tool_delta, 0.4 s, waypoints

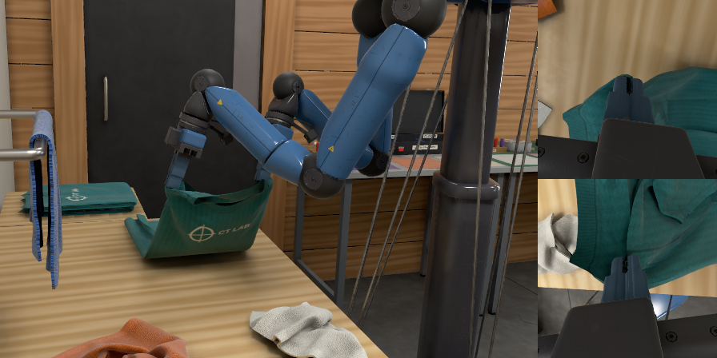R -1 327 1389, -24 91 -34, -42 22 88, 3. L -197 329 1313, -31 94 -12, -35 1 94, 4. Base. Camera 1384, 1 23 97, 100 -4 0

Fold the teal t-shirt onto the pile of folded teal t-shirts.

R500500500500500500497 L500500500500500500499 B502496500
